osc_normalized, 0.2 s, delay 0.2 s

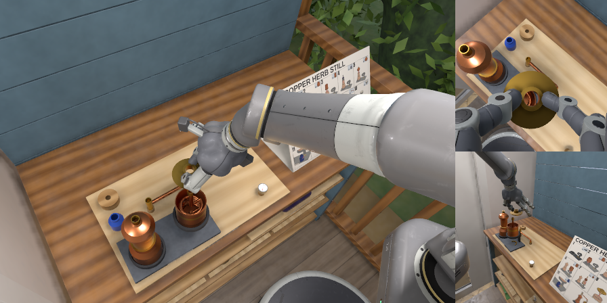R 607 -43 306, 50 4 -87, 13 -99 3, 25, tips 0 -24 175, 30 107 171, 0 24 177, -30 96 176. Base. Camera 424 313 940, 16 -56 -81, -92 -38 7

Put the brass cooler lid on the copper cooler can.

[-0.010, 0.013, -0.025, -0.003, 0.001, 0.009, 0.87, 0.000, 0.000, 0.000, 0.000, 0.000, 0.000, 0.000, 0.000, 0.000, 0.000, 0.000, 0.000, 0.000, 0.000, 0.000]
